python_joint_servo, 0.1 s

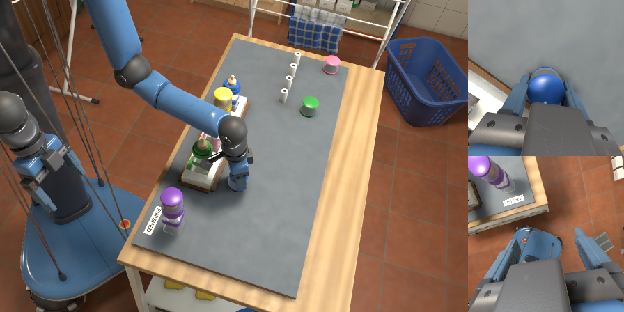R joints -29 -5 138 0 -114 0, 375 -54 1110, 28 16 -95, 48 -88 0, 94. L joints 20 8 83 -6 -85 46, 474 387 890, 6 14 -99, 91 -41 0, 56. Torso joints 831. Base. Camera 985 -129 1950, -44 42 -80, 62 79 7
right.servo_j([-0.499, -0.082, 2.409, 0.002, -1.996, 0.002])
right.gripper.move(0.094)
left.servo_j([0.354, 0.140, 1.454, -0.110, -1.488, 0.800])
left.gripper.move(0.056)
torso.move(0.831)
base.move(0.000, 0.000, 0.000)

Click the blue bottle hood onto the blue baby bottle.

left.gripper.move(0.043)
